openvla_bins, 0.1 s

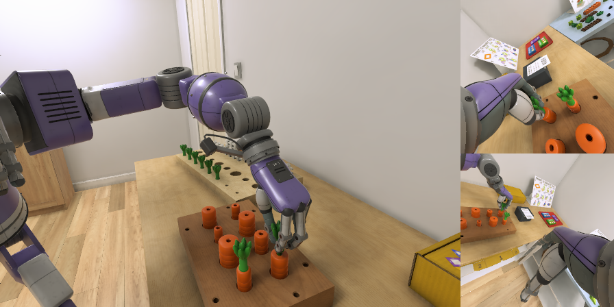R -309 23 321, 5 95 32, 84 13 -53, 96, tips 15 -12 123, 21 106 124, 4 106 125, -13 107 122. L 83 147 416, 7 94 33, -53 -25 81, 4, tips 15 -35 124, 24 -55 125, 6 -55 125, -10 -43 56. Base. Camera 391, -5 -94 -32

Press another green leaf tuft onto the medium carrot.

128 128 128 128 128 128 255 128 128 128 128 128 128 128 128 128 128 128 128 128 128 128 128 128 128 0 128 128 128 128 128 128 128 128 128 128 128 128 128 128 128
